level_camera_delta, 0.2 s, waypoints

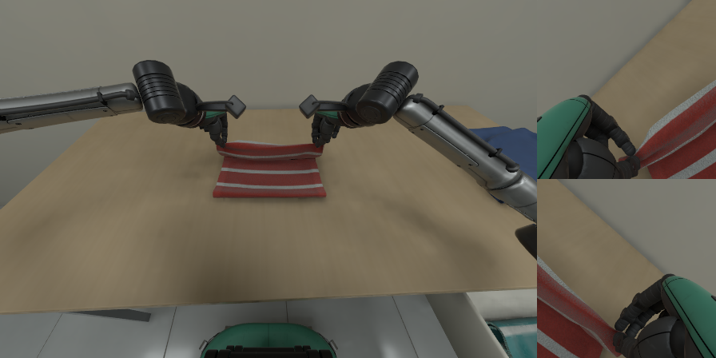R 131 288 384, -2 99 14, -14 -14 98, 0, tips 17 42 123, 20 58 126, 4 57 125, -12 51 122, -27 53 109. L -121 288 386, 2 99 14, -14 14 -98, 0, tips 16 -39 123, 16 -55 124, 7 -45 62, -10 -43 56, -22 -42 51. Base. Head 0 35. Camera 1198, 0 75 66, 100 0 0

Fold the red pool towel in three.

R500511483501499501499t500511496i500490496m500495498r500500500l500500500 L500511483501500500500t501487495i502512496m500500500r500500500l501501501
